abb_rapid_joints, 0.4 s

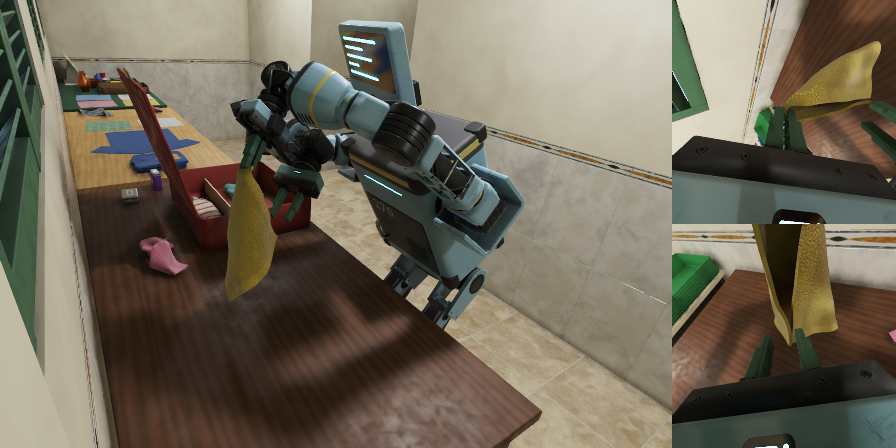R joints 127 23 -78 122 54 -79 69, 500 37 249, 68 43 -59, 54 -84 0, 31. L joints 158 3 -96 72 81 -108 -11, 583 55 385, 56 45 -69, -71 -16 -68, 4. Torso joints 360. Base. Camera 857 801 654, -50 -74 -45, -85 53 6
T_ROB_R: MoveAbsJ [127.4,23.1,-77.6,122.2,53.5,-78.6,69.4], vmax, fine, tool0;
T_ROB_R: g_MoveTo 31.3;
T_ROB_L: MoveAbsJ [157.9,2.7,-96.3,72.2,81.0,-108.3,-10.8], vmax, fine, tool0;
T_ROB_L: g_MoveTo 4.1;
Set_torso [359.9];
Set_base [0.0,0.0,0.0];

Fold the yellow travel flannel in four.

T_ROB_L: MoveAbsJ [157.9,2.6,-96.3,72.1,81.0,-108.3,-10.7], vmax, fine, tool0;
T_ROB_L: g_MoveTo 2.7;
